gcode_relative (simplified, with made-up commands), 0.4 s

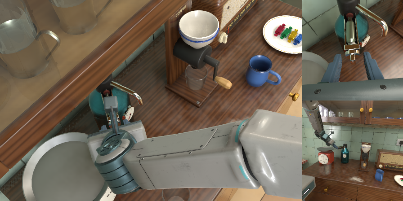R 178 554 1089, 41 59 -69, 82 -57 0, 40. Camera -23 233 1742, 39 39 -84, 63 -78 -7

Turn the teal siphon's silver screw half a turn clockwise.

G91 G1 X-3.7 Y-5.5 Z-3.5 A-1.0 B0.2 C0.0 S39.6
